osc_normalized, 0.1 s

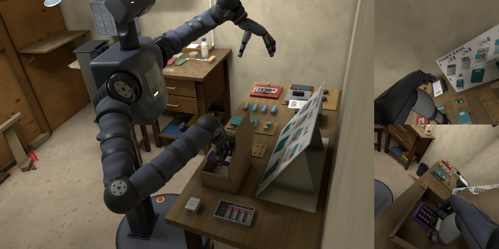R 397 -154 103, 7 -2 -100, 21 98 0, 45, tips 15 15 124, 21 75 125, 4 75 126, -13 73 121, -28 71 109. L 488 153 369, 0 0 -100, -100 0 0, 96, tips 15 12 123, 21 -106 124, 4 -106 125, -13 -107 122, -28 -104 102. Base. Camera 556 -974 780, -27 80 -53, 96 25 -12

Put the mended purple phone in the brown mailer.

[0.007, -0.012, -0.046, -0.001, 0.001, 0.026, 0.38, 0.000, 0.000, 0.000, 0.000, 0.000, 0.000, 0.000, 0.000, 0.000, 0.000, 0.000, 0.000, 0.000, 0.000, 0.000, 0.000, 0.000, 0.000, 0.000, 0.000, 0.000, -1.00, 0.000, 0.000, 0.000, 0.000, 0.000, 0.000, 0.000, 0.000, 0.000, 0.000, 0.000, 0.000, 0.000, 0.000, 0.000, 0.000, 0.000, 0.000]
